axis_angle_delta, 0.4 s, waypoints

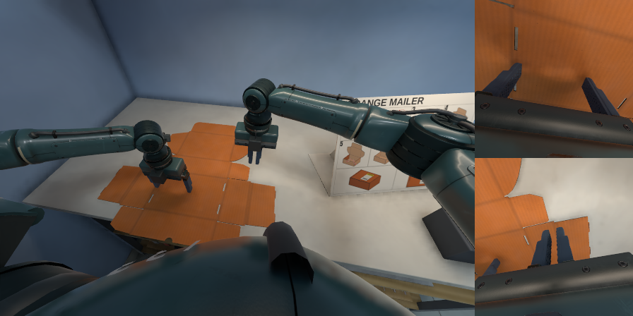R 475 43 103, -1 -1 -100, 4 -100 1, 11. L 373 286 29, 0 0 -100, 4 -100 0, 100. Base. Camera 107 17 509, 66 14 -74, 21 -98 0

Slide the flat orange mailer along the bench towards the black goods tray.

right position: 0.9 4.2 -7.0; rotation: 0.14 -0.64 0.75 0.7; gripper: 0.0
left position: 0.0 0.0 -0.1
